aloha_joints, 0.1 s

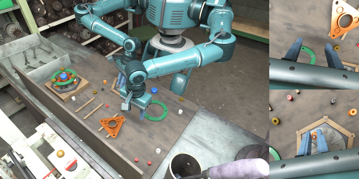R joints 85 22 -100 109 -118 88 -67, 444 -63 67, 33 -14 -93, -39 -92 0, 14. L joints 90 17 -98 62 -87 83 -139, 579 102 100, 1 0 -100, -8 -100 0, 55. Torso joints 370. Base. Camera 932 313 650, -60 -36 -71, -52 86 0
[1.570, 0.291, -1.705, 1.078, -1.511, 1.445, -2.434, 0.50, 1.488, 0.386, -1.752, 1.894, -2.054, 1.531, -1.172, 0.13, 0.370, 0.000, 0.000, 0.000]

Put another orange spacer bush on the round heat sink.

[1.570, 0.291, -1.705, 1.078, -1.511, 1.445, -2.434, 0.50, 1.453, 0.379, -1.780, 1.873, -2.096, 1.500, -1.164, 0.00, 0.370, 0.000, 0.000, 0.000]
